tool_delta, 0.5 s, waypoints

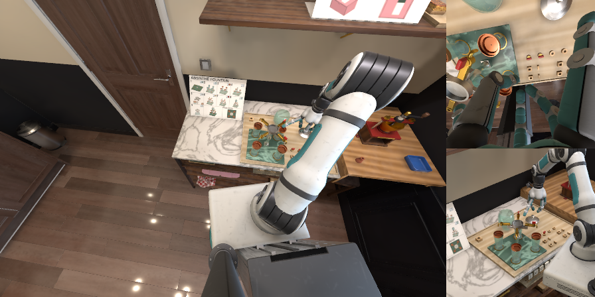R 466 695 542, -4 100 -2, 30 -1 -96, 19, tips 0 -18 147, 113 -37 129, 10 14 146, -10 14 146, -113 -36 129. Base. Camera 1792, 0 86 50, 100 0 0

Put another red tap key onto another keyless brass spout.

R521526598501504540499t500500500i500500500m500499500r500500500l500500501
